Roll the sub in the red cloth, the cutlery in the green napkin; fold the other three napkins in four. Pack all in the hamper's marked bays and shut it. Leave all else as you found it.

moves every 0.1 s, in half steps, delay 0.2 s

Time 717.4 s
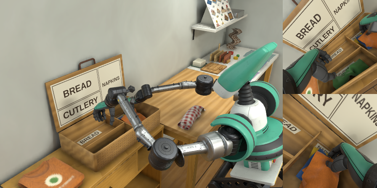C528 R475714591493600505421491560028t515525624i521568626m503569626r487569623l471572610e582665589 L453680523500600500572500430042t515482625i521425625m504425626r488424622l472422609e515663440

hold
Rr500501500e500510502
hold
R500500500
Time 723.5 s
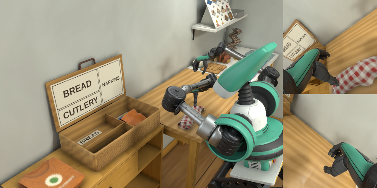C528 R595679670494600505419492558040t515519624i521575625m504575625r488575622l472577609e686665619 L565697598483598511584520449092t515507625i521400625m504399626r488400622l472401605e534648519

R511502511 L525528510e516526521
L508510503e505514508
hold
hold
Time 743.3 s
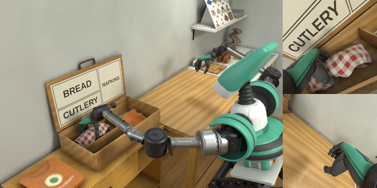C528 R597679672494600505419493558040t515519624i521575625m504575625r488575622l472577609e687665619 L428712540496600504578505438062t515498624i521420625m504422626r487425622l472410609e510669464

L500514498
L502514500e500498498
L502514500
L502512500
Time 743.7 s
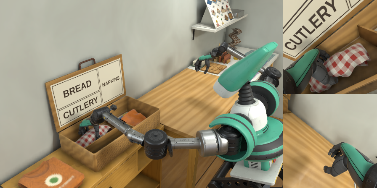C528 R597679672494600505419493558040t515519624i521575625m504575625r488575622l472577609e687665619 L428715540496600504578505438062t515498624i521420625m504422626r487425622l472410609e510670464

L502514498
L500508498
hold
L500504500
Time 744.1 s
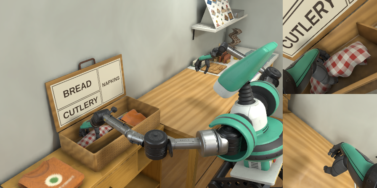C528 R597679672494600505419492558040t515519624i521575625m504575625r488575622l472577609e687665619 L428717540496600504578506438062t515498624i521420625m504422626r487425622l472410609e510671463

hold
hold
hold
hold
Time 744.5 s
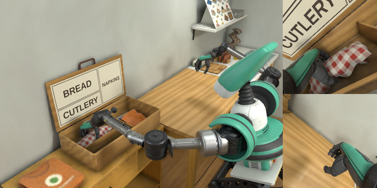C528 R597679672494600505419492558040t515519624i521575625m504575625r488575622l472577609e687665619 L428718540496600504578506438062t515498624i521420625m504422625r487425622l472410609e510671464

Lt500493500i500501500m500499499r500498500l500499500
Lt500497500i500494500m500492500r500489500l500497499
Lt499500500i500489500m500487500r500485500l500496499
Lt500502500i500490500m500489500r500486500
hold
Lt500501500
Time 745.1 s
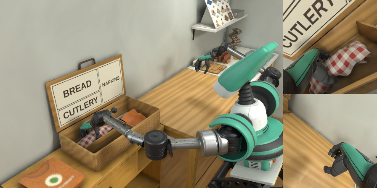C528 R597679672494600505419493558040t515519624i521575625m504575625r488575622l472577609e687665619 L428718540496600504578505438074t515498624i521409625m504409625r487409622l472408608e510671464

hold
hold
hold
hold
hold
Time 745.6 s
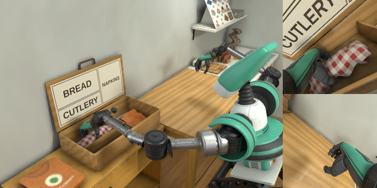C528 R597679672494600505419493558040t515519624i521575625m504575625r488575622l472577609e687665619 L428718540496600504578505438076t515499624i521408625m504408625r487407622l472408608e510671464

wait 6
L504498498
L508498495
L508496493
L506494494
L504490496
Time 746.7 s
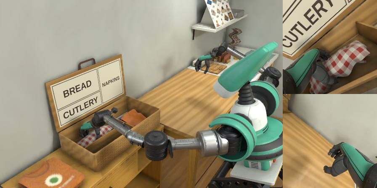C528 R597679672494600505419492558040t515519624i521575625m504575625r488575622l472577609e687665619 L429718539496600504578506438076t515499624i521408625m504408625r487407622l472408608e510671462

L504486500
L502480500
L502474498
L502470498
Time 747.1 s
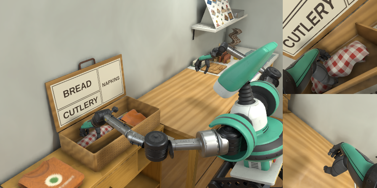C528 R597679672494600505419493558040t515519624i521575625m504575625r488575622l472577609e687665619 L430715538496600504578506438076t515499624i521408625m504408625r487407622l472408608e510670461

L502466500
L502462500
L504458500500500502500
L506454500502500502500
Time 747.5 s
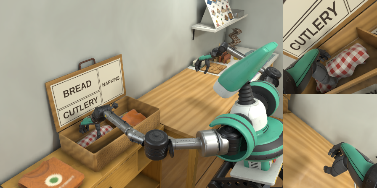C528 R597679672494600505419493558040t515519624i521575625m504575625r488575622l472577609e687665619 L430707538496600504578506438076t515499624i521408625m504408625r487407622l472408608e510668461

L506448502502500504500
L508448499
L510450501502500504500e501480490
L512452501504500506500e503480484
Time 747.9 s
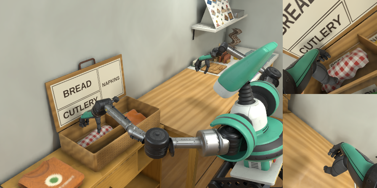C528 R597679672494600505419493558040t515519624i521575625m504575625r488575622l472577609e687665619 L431697538493600505578508438076t515499624i521408625m504408625r487407622l472408608e510665459

L516456501507500508500
L520454501507500508500
L524458502507500508500
L528458502507500510500
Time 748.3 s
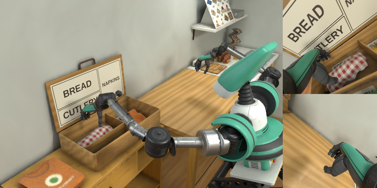C528 R597679672494600505419493558040t515519624i521575625m504575625r488575622l472577609e687665619 L434689539489599509578514439076t515499624i521408625m504408625r487407622l472408608e511662455

L532460502509500509500
L534460501509500509500
L534462503507500508500
L522476502
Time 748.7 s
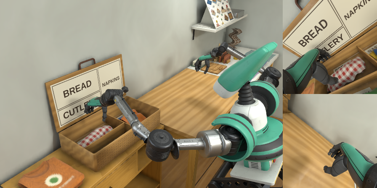C528 R597679672494600505419493558040t515519624i521575625m504575625r488575622l472577609e687665619 L441679540481597515576524440076t515499624i521408625m504408625r487407622l472408608e512661448

hold
L500500500500502500500
hold
hold
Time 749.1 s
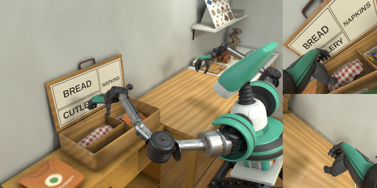C528 R597679672494600505419493558040t515519624i521575625m504575625r488575622l472577609e687665619 L443677540480597516576526440076t515499624i521408625m504408625r487407622l472408608e513660447

R502496498 L502498500
R502486498e502490500 L502486500e500500502
R502470498500500502500e504472498 L502466500502500502500e503498508
R502454498e504454496 L504448498e505490512
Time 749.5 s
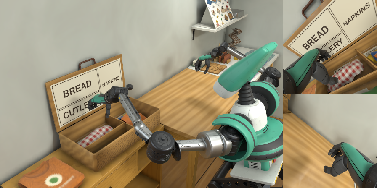C528 R597677672494600505419492558040t515519624i521575625m504575625r488575622l472577609e687665619 L443675540480597516575526440076t515499624i521408625m504408625r487407622l472408608e513660447

R504444498e502446496 L504440496e507484518
R502444498e500448498 L502442498e507478520
R500454500e500454498 L500454500e507476518
R498466500500500500500e502460498 L498466502e509476513
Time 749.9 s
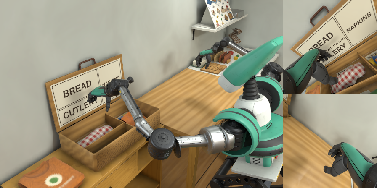C528 R598666671493600505419492558040t515519624i521575625m504575625r488575622l472577609e687655618 L444663539479596517575527440076t515499624i521408625m504408625r487407622l472408608e514657450

R498468500e502464498 L498468502e509476513
R500466500e498468498 L500466500e509476513
R500466500e496472500 L500466500e509478515
R500468500e494472500 L498468500e509480517
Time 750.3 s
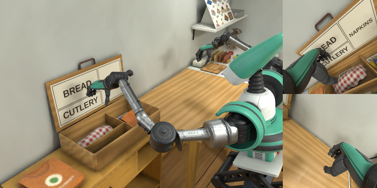C528 R598659672493600505419492558040t515519624i521575625m504575625r488575622l472577609e687647618 L443657540480596517575527440076t515499624i521408625m504408625r487407622l472408608e516652453

R498474502e496470500 L498474502e511484519
R498484502498500498500e498474498 L498486502498500500500e511492519
R498498502e498488500 L498498500e507502516
Re500498500 L498506500
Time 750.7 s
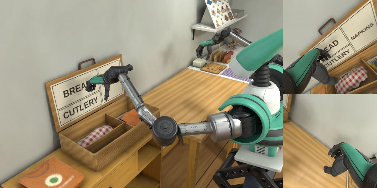C528 R597654672494600505419492558040t515519624i521575625m504575625r488575622l472577609e686641618 L443651540480596517575526440076t515499624i521408625m504408625r487407622l472408608e518648457

hold
hold
hold
R502496498 L507480508507500510500t500495500i500505500m500505500r500504500l500506501
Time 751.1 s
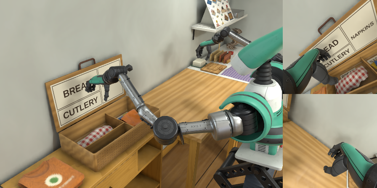C528 R597655672494600504419493558040t515519624i521575625m504575625r488575622l472577609e686641618 L442652540480597516576526440076t515499624i521408625m504408625r487407622l472408608e518650458

L509468517515500517500t500489500i500511500m500511500r500510500l500511501
L510464521518500521500t500488500i500512500m500512500r500511500l500511500
L508466521518500521500t500489500i500512500m500512500r500511500l500507499
L506466524518500523500t500489500i500512500m500512500r500512500l500508499
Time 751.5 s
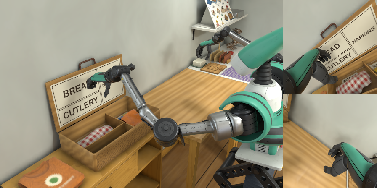C528 R597654672494600504419493558040t515519624i521575625m504575625r488575622l472577609e686641618 L443647543470593524572538442056t515489624i521418625m504418625r487416622l473420610e518651456

L506468524518500523500t500490500i500512500m500512500r500512500l500511500
L504468524518500523500t500490500i500511500m500510500r500512499l500510500
L504470524518500521500t500491500i500505500m500505500r500506500l500505500
L502470526518500521500t500499500m500501500r500504500l500502500
